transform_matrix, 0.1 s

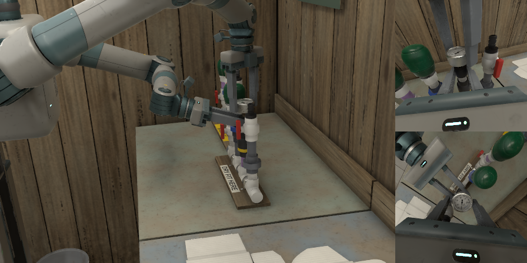R 670 2 272, 0 0 -100, 87 49 0, 70. L 675 3 217, 94 -17 -29, -18 -98 1, 34. Base. Camera 375 -1248 682, 11 93 -36, 99 -14 -6
right matrix: -0.493 0.870 0.000 0.670 0.870 0.493 0.000 0.002 0.000 0.000 -1.000 0.272; gripper: 0.070
left matrix: 0.289 -0.176 0.941 0.675 -0.045 -0.984 -0.170 0.003 0.956 0.006 -0.292 0.217; gripper: 0.034
base: 0.000 0.000 0.000

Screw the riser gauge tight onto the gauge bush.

right matrix: -0.910 0.414 -0.001 0.670 0.414 0.910 0.000 0.002 0.001 -0.001 -1.000 0.272
left matrix: 0.289 -0.176 0.941 0.674 -0.045 -0.984 -0.170 0.004 0.956 0.007 -0.292 0.217; gripper: 0.000
